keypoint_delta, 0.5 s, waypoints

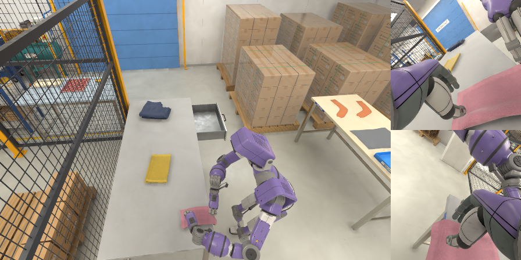R 142 1372 668, -2 100 -6, -13 -7 -99, 37, tips 15 21 124, 21 72 125, 4 73 125, -12 73 122. L -22 1373 607, -15 93 35, 33 38 -86, 39, tips 15 -20 124, 21 -74 125, 4 -74 125, -12 -75 122. Base. Camera 2262, 0 68 74, 100 -1 0

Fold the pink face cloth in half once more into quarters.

R507493539500505482481486462t501493500i500507500m500506500r500506500 L534494490494502505475486512t501505500i500495500m500495500r500495500 B500500500
